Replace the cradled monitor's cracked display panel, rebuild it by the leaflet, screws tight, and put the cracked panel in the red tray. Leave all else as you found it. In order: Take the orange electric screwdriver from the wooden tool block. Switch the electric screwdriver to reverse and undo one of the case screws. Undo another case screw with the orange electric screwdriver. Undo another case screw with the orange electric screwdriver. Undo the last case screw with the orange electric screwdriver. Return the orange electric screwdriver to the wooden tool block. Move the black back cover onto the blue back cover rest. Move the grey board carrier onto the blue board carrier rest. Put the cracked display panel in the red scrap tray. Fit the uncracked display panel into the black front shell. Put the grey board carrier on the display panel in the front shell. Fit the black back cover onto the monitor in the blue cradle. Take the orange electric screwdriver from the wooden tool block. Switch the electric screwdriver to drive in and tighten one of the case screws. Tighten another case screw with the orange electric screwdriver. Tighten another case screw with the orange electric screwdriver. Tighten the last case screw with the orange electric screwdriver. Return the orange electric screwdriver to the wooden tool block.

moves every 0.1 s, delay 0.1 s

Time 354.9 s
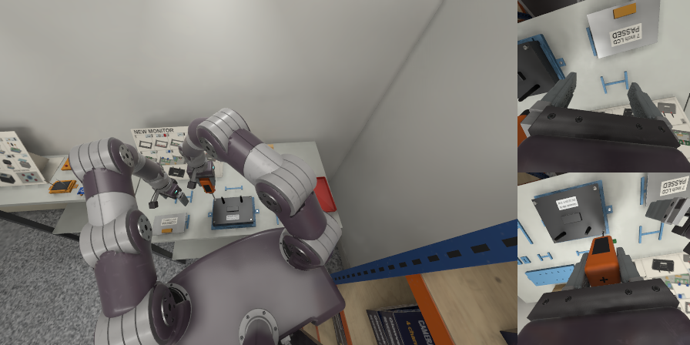C557 R443679351500600501400500492046e482573319 L404699341500600501406500534094e417582309

hold
hold
hold
hold
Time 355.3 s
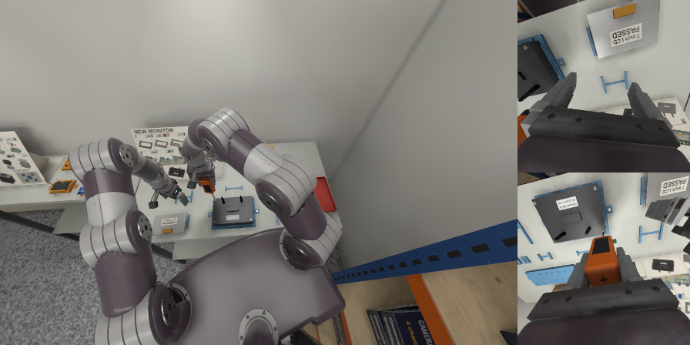C557 R443679351500600501400500492046e482573319 L404699341500600501406500534094e417582309

hold
hold
hold
hold
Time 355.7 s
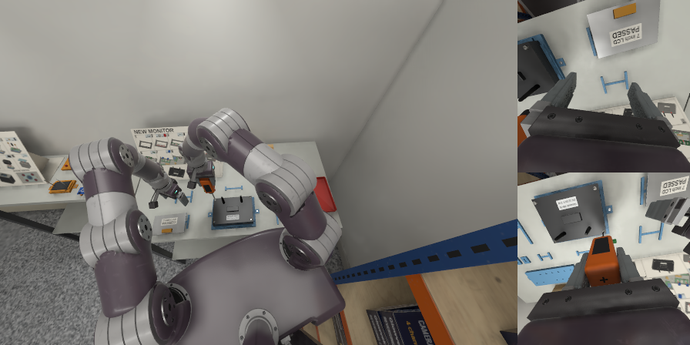C557 R443679351500600501400500492046e482573319 L404699341500600501406500534094e417582309

hold
hold
hold
hold
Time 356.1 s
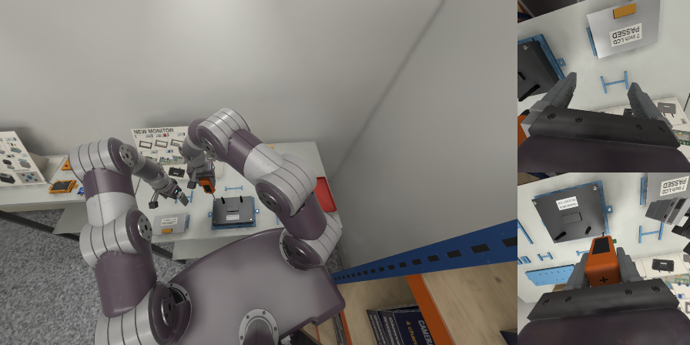C557 R443679351500600501400500492046e482573319 L404699341500600501406500534094e417582309

hold
hold
hold
hold
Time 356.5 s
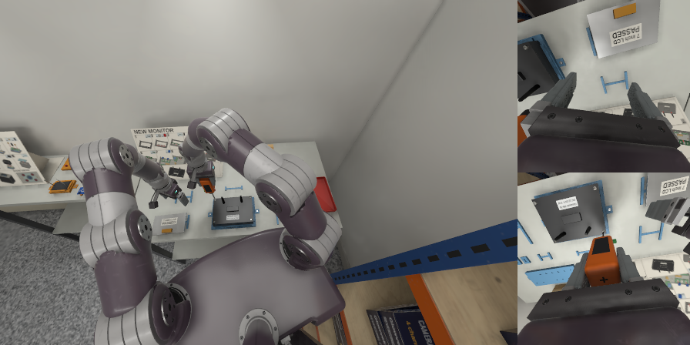C557 R443679351500600501400500492046e482573319 L404699341500600501406500534094e417582309

hold
hold
hold
hold
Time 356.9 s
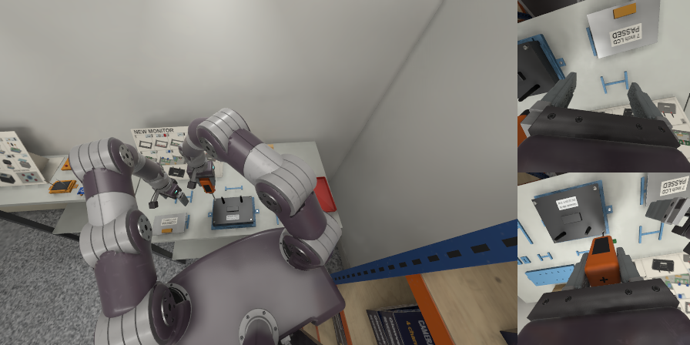C557 R443679351500600501400500492046e482573319 L404699341500600501406500534094e417582309

hold
hold
hold
hold
